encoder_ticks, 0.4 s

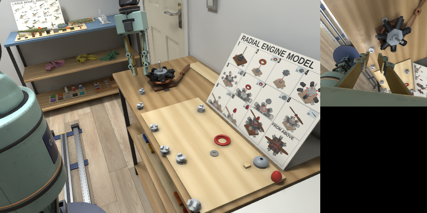R joints -32 38 125 -25 29 -3, 542 239 913, -4 -26 -97, 85 -52 11, 36. Torso joints 166. Camera 292 -753 1353, 26 80 -53, 93 -36 -9
1684,2484,3468,1769,2379,2015,36,166

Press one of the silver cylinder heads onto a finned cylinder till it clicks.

1570,2536,3450,1568,2513,2078,36,166
